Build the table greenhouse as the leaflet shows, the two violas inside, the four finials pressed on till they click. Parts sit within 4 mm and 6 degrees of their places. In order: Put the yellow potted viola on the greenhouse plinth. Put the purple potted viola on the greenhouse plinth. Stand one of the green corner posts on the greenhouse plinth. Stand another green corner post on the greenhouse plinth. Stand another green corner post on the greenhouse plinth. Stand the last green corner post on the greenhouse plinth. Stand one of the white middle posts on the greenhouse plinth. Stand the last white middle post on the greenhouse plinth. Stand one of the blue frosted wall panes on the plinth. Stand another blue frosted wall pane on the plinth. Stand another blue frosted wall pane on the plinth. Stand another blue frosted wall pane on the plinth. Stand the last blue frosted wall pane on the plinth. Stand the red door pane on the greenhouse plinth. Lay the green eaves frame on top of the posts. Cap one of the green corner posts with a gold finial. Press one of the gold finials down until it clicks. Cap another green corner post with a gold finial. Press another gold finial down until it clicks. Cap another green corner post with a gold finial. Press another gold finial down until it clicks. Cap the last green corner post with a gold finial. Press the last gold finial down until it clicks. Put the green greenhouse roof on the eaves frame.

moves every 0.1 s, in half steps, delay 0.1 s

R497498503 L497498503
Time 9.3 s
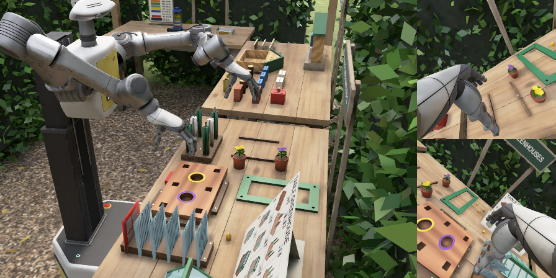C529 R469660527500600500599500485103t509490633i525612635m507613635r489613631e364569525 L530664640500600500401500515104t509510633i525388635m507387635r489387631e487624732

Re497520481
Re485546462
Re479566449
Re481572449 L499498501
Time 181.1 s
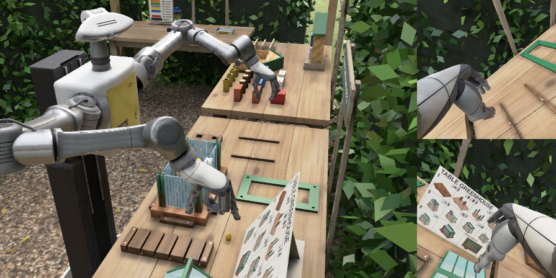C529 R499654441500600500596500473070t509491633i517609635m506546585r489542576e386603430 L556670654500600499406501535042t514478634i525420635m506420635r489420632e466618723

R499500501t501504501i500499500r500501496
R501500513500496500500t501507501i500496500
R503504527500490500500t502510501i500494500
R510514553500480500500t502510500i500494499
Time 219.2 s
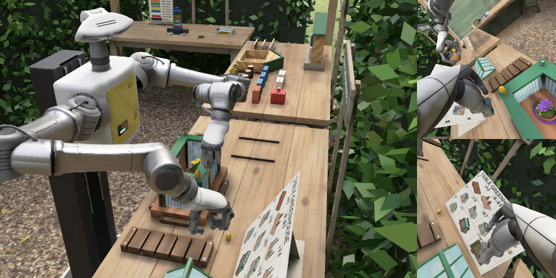C529 R498670441500600501597500526019t516526622i517576623m507547580r489544571e387605430 L500676526499600500526500597003t517463621i518434623m507453578r489457569e523651632

L601540541501466499500t498510500i499491500
L598542543500468497500
L598544541499468499500
L599548535499466499500
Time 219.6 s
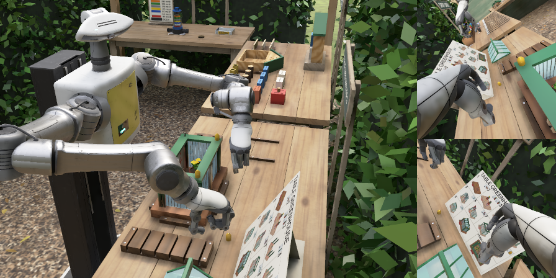C529 R498670441500600501597500526019t516526622i517576623m507547580r489544571e387605430 L524685534499600501499499600023t515477622i517422623m507453580r489457571e521656646

L598552516501464499500
L596554497501464499500
L585554466500466497500
L573552440500468497500
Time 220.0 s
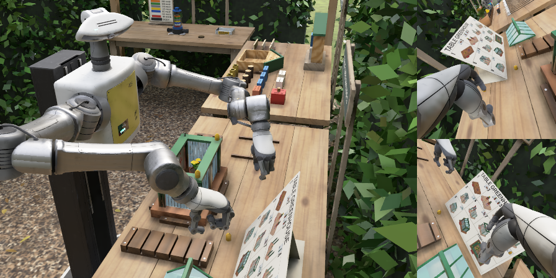C529 R498670441500600500597500526019t516526622i517576623m507547580r489544571e387605430 L542694537498600501478499597024t515477622i517422623m507453580r489457571e520660646

L558548418500470497500
L547544406500474497500
L536538406499478496500
L524534413499482496500
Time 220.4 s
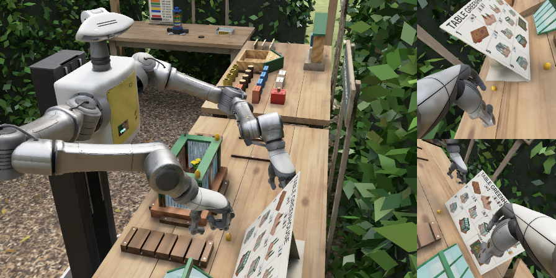C529 R498670441500600500597500526019t516526622i517576623m507547580r489544571e387605430 L555705523498600501458498591024t515477622i517422623m507453580r489457571e519665629

L515526436497486497500
L506516459497492497500
L502506482
L497500494
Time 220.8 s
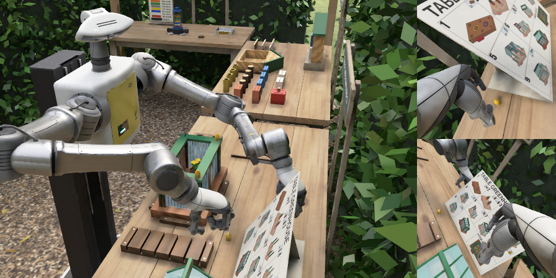C529 R498670441500600501597500526019t516526622i517576623m507547580r489544571e387605430 L560711509499600501449498586024t515477622i517422623m507453580r489457571e516666613

hold
hold
hold
hold
L499508501
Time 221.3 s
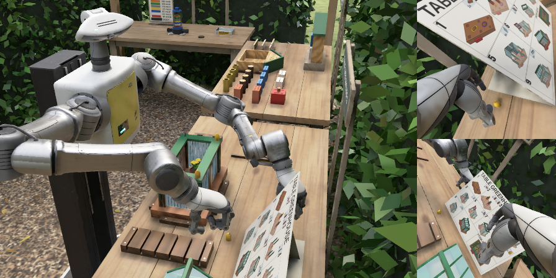C529 R498670441500600501597500526019t516526622i517576623m507547580r489544571e387605430 L560711508499600501449499586024t515477622i517422623m507453580r489457571e516666613

L501520501
L501540501499500499500
L501554501
L499558501
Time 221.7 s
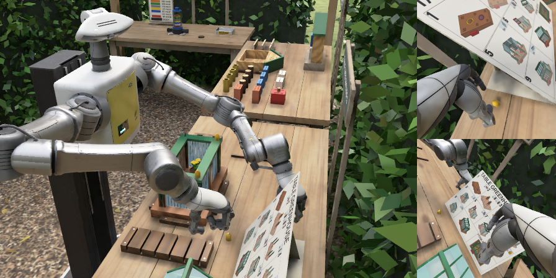C529 R498670441500600501597500526019t516526622i517576623m507547580r489544571e387605430 L561715508500600501449499586024t515477622i517422623m507453580r489457571e515668612

L499552501t500498500i500501500
L500536503t501495500i501505500
L498524504
L497510503t501496500i501505500
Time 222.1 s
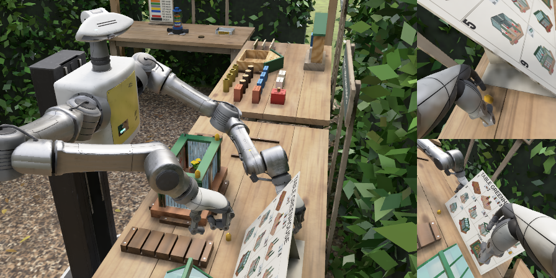C529 R498670441500600501597500526019t516526622i517576623m507547580r489544571e387605430 L561727508500600500449500586019t516474622i517424623m507453580r489457571e512674611

Lt501496500i500504500
Lt501496500i500504500
Lt501496500i500504500
Lt501496500i501504500
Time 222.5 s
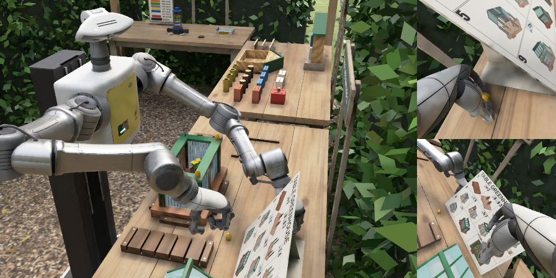C529 R498670441500600501597500526019t516526622i517576623m507547580r489544571e387605430 L561728508500600500449500586013t516470622i518429623m507453580r489457571e512674611

Lt501496500i501504500
Lt500496500i500504500
Lt501496500i500504500
Lt500499500i499500500
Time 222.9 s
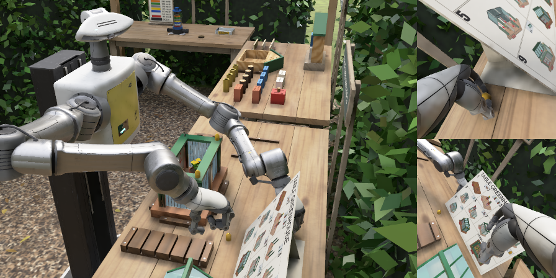C529 R498670441500600501597500526019t516526622i517576623m507547580r489544571e387605430 L561728508500600500449500586005t517465622i518434624m507453580r489457571e512674611

Lt500496499i501504498r500500499
L500496503t501492497i502509495m500500497r500500497
L500486503t501488496i503513494
L498470504t501488496i502512495m500500496r500500497e510482502
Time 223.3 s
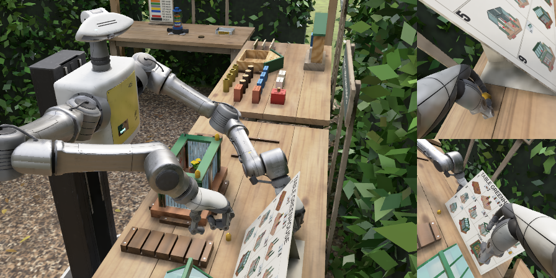C529 R498670441500600501597500526019t516526622i517576623m507547580r489544571e387605430 L561728508500600500449500586003t517464622i519435623m507453579r489457570e512674611

L493446517t501488496m500500497r500500497
L490426533500502500500t501488496m500500497r500500497
L487414555500504500500t501488496m500500497r500500497
L484414571500506500500t501488496m500500497r500499497
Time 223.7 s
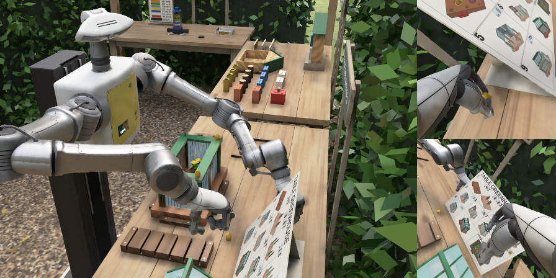C529 R498670441500600501597500526019t516526622i517576623m507547580r489544571e387605430 L560716512500600500449500586003t517463621i519436623m507453574r489457566e516669619

L482416581500506500500t501488496m500500497r500499497
L478420587500506503500t501488496m500500497r500499497
L478424589500506503500t501488496m500500497e517464584
L478426592501508501500t501488496m500499498r500499498
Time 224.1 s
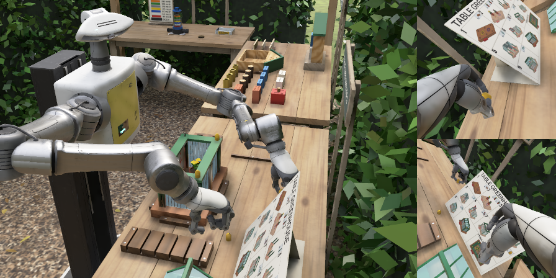C529 R498670441500600501597500526019t516526622i517576623m507547580r489544571e387605430 L556702526501600499452501588003t517463622i519436623m507453571r489455562e519666632

L478428592501508501500t501488496m500499498
L478430595501508501500t501488496m500499499r500498499
L478434595503506503500t501488496m500499499
L477434596503506503500t501488496
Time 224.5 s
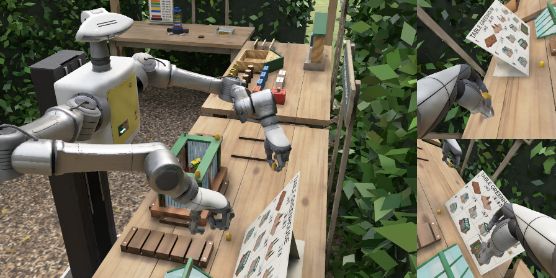C529 R498670441500600501597500526019t516526622i517576623m507547580r489544571e387605430 L552687544501600499457501590003t517463622i519436623m507452568r489454560e520659651

L477434596500508503500t501488496
L478436598500508503500t501488496
L480442594501508501500t501488496
L480452583501506501500t501488496
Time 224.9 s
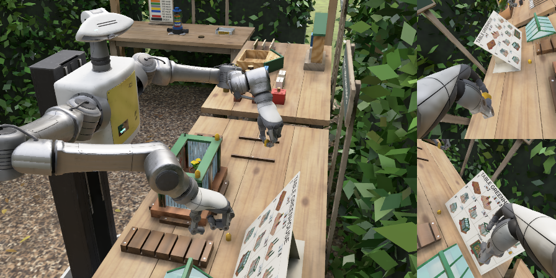C529 R498670441500600501597500526019t516526622i517576623m507547580r489544571e387605430 L547675563501600499461501592004t517463622i519436623m507451568r489453560e517651669

L484468563501504501500t501488496
L489482542t501488496
L495494521501502501500t501488496
Lt501488496
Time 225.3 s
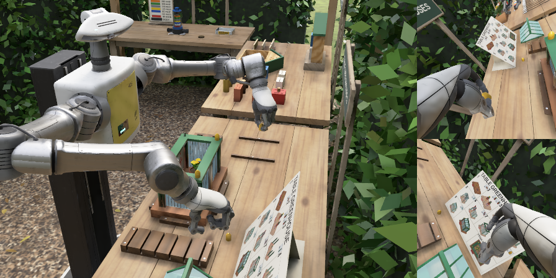C529 R498670441500600501597500526019t516526622i517576623m507547580r489544571e387605430 L544668575501600500464501593004t517463622i519436623m507451568r489453560e513645680

Lt501488496
Lt501488496
Lt501488496
Lt501488496 B494500500
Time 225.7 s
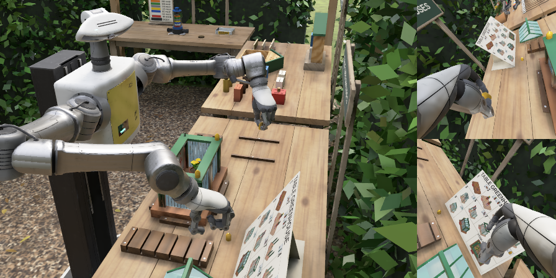C529 R498670441500600501597500526019t516526622i517576623m507547580r489544571e387605430 L544668576500600500464500593004t517463622i519436623m507451568r489453560e513645681

Lt501488496 B483500500
Lt501488496 B470500500
Lt501488496 B459500500
Lt501488496 B449500499
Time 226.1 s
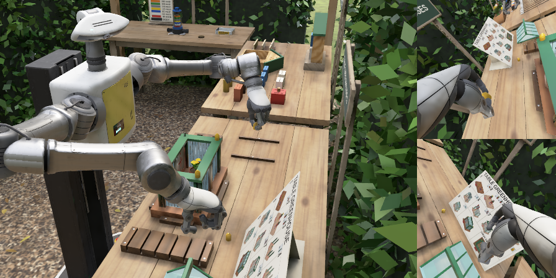C529 R491670443500600501597500526019t516526622i517576623m507547580r489544571e381605432 L537668578500600500464500593003t517463622i519436623m507451568r489453560e507645682

Lt501488496 B440500499
Lt501488496 B435500499
Lt501488496 B432499500
Lt501488496 B431499500
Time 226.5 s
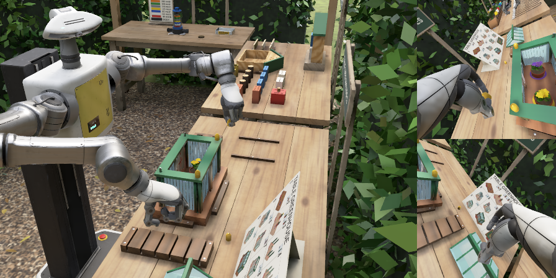C529 R466670450500600501597500526019t516526622i517576623m507547580r489544571e358605438 L512667584500600500464500593003t517463622i519436623m507451568r489453560e485645688

L500498503t501488496 B432500500
Lt501488496 B436500499
Lt501488496 B442500499
Lt501488496 B451500499
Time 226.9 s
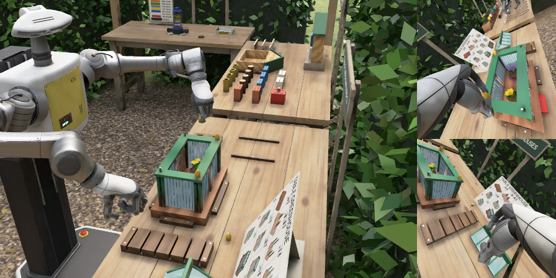C529 R439669457500600500597500526019t516526622i517576623m507547580r489544571e332605445 L486667591500600500465500594003t517463622i519436623m507451568r489453560e458645695

Lt501488496 B461500500
Lt501488496 B473500500
Lt501488495 B486500500
Lt501488495
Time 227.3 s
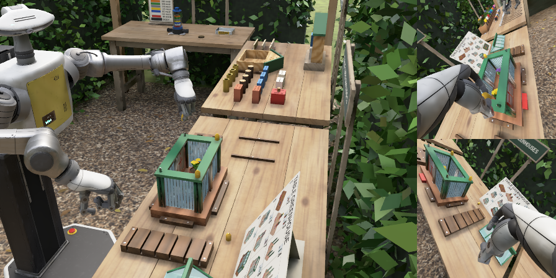C529 R425669460500600501597500526019t516526622i517576623m507547580r489544571e315605449 L471667595501600500465500594003t517463622i519436623m507451568r489453560e441645700

Lt501488496
Lt501488496
Lt501488496
R493494504 Lt501488496
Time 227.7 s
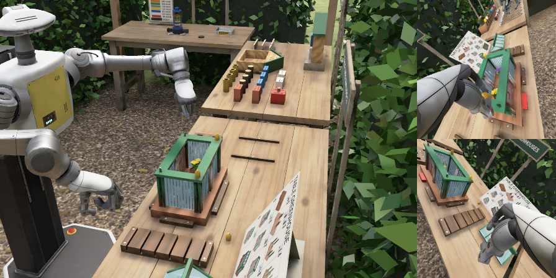C529 R426670460500600501597500526019t516526622i517576623m507547580r489544571e315605449 L473668595500600500465500594003t517463622i519436623m507451568r489453560e441645700

Lt501488496
Lt501488496
Lt501488495
Lt501488495
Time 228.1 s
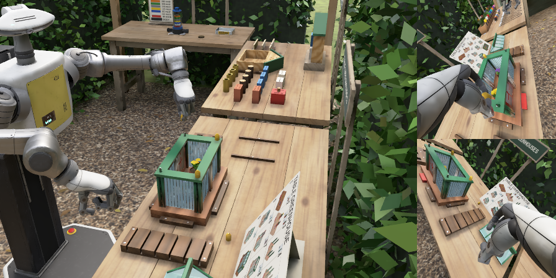C529 R425670460500600501597500526019t516526622i517576623m507547580r489544571e314605449 L472667595500600500465500594003t517463622i519436623m507451568r489453560e441645700

Lt501488495
Lt501488496
Lt501488496
Lt501488496
Lt501488496
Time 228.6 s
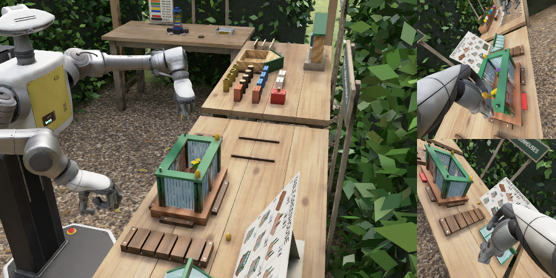C529 R425670460500600501597500526019t516526622i517576623m507547580r489544571e314605449 L472667595500600500465500594003t517463621i519436623m507451568r489453560e441645700

Lt501488496
L499500501t501488495
L500510503t501488495
L501524504t501488495
L503542506499500499500t501488496
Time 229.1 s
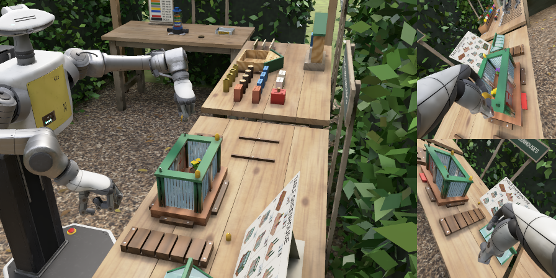C529 R425670460500600501597500526019t516526622i517576623m507547580r489544571e314605449 L472669595500600500465500594004t517463621i519436623m507451568r489453560e441646700

L503554506t501488496
L500550506t501488496
L498538504t501488496
L500526503t501488495
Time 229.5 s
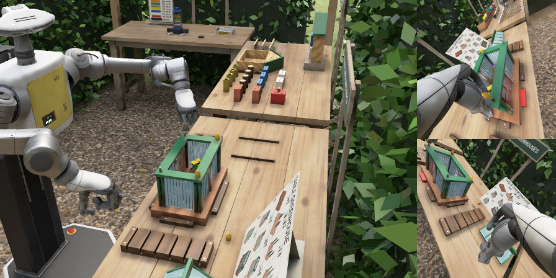C529 R425670460500600501597500526019t516526622i517576623m507547580r489544571e314605449 L473679596501600500465501594003t517463621i519436623m507451568r489453560e439651701

L499518501t501488495
L499510501t501488495
Lt501488496
Lt501488496
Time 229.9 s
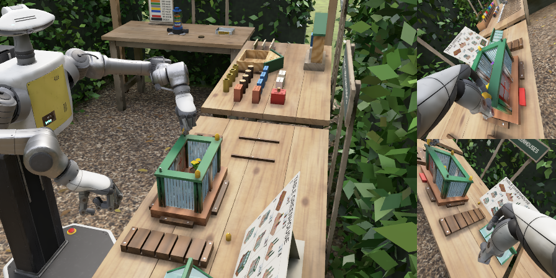C529 R425670460500600501597500526019t516526622i517576623m507547580r489544571e314605449 L473682596501600500465501594003t517463621i519436623m507451568r489453560e438654701

Lt501488496
L498500504t500491497i501509497
L498504504497500500500t500497499i500503499
L500510503t500501500i501500500
Li500500499
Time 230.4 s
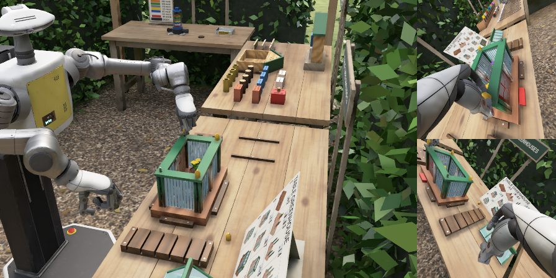C529 R425670460500600501597500526019t516526622i517576623m507547580r489544571e314605449 L473683596501600499465502594004t517464622i519435623m507451568r489453560e438655702

Lt500501500i500499500
Lt500501500
L498496504t500503500i500497500
L498492504t500503499i500497499
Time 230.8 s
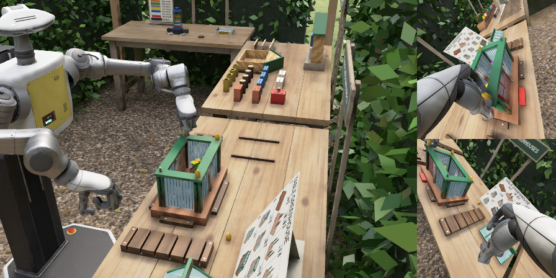C529 R425670460500600501597500526019t516526622i517576623m507547580r489544571e314605449 L473684596501600498465502594007t517466622i519434623m507451568r489453560e438655702

L499484501
L500474500501500501500t500501500i500498500m500501505r500502505
L500466500t500500501i499500501m499502513r500503511
L500472500t501497501i500503501r500503510
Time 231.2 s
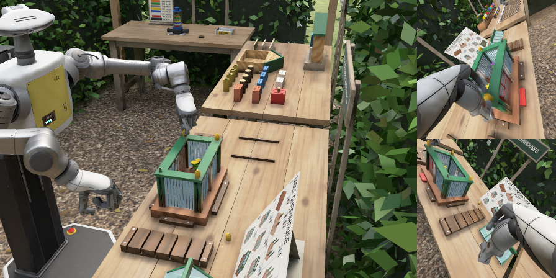C529 R425670460500600501597500526019t516526622i517576623m507547580r489544571e314605449 L473680596500600499465501594011t517468621i519430623m507452571r489455563e439652701

L499484501
L499496501t501496500i501505500
Lt500496500i500505500
L497504503t500496500i500505500
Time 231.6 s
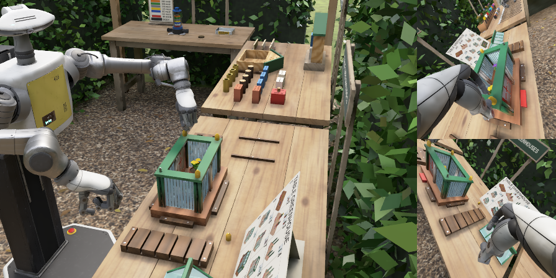C529 R425670460500600501597500526019t516526622i517576623m507547580r489544571e314605449 L473678595500600499465501594006t517465622i519433624m506454580r489457571e439651701

L497504503t500496500i500505500
L499506501t501496501i501505500
L499508501t501496501i501505500
L500512503t501496500i501506499
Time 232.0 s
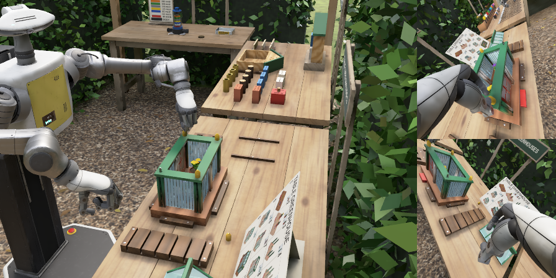C529 R425670460500600501597500526019t516526622i517576623m507547580r489544571e314605449 L473679595500600499465501594000t518460622i519440624m506454580r489457571e439652701

L498514504t500497499i500503498
L498518504t501494498i501505497m500500498r500500498
L500520503501500501500m500500497r500500497
L500520503
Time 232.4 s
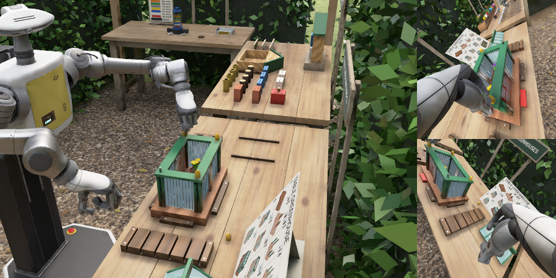C529 R425670460500600501597500526019t516526622i517576623m507547580r489544571e314605449 L473679595501600499465502594000t518460622i519440624m506453580r489457571e439653701

Lm500500497r500499498
hold
hold
L498528504503500503500
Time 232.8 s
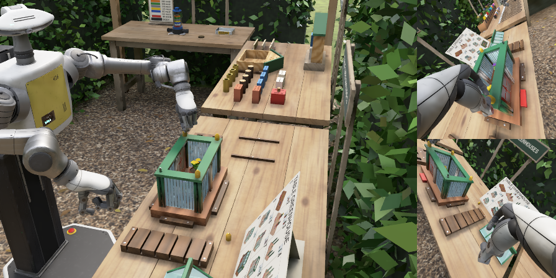C529 R425670460500600501597500526019t516526622i517576623m507547580r489544571e315605449 L473679595501600499465501593000t518460621i520439623m506453576r489456567e439653701

L498536504
hold
L497534506
hold
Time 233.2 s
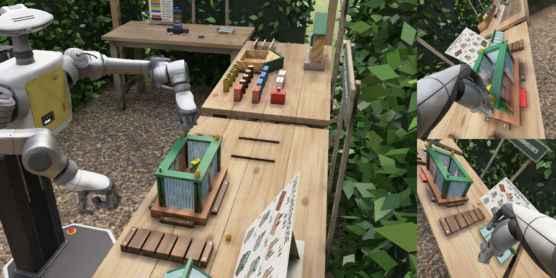C529 R425670460500600501597500526019t516526622i517576623m507547580r489544571e315605449 L473680595501600499464501593000t518460621i520439622m506453576r489456567e439653701

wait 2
R511498506t500497500i500503500 L498522504t500497500i500503500
R525502513 L498508507t500500501i500501500
R548510521 L501490513503498503500t500501500i500499500
R566520529500502500500 L501470526501494501500
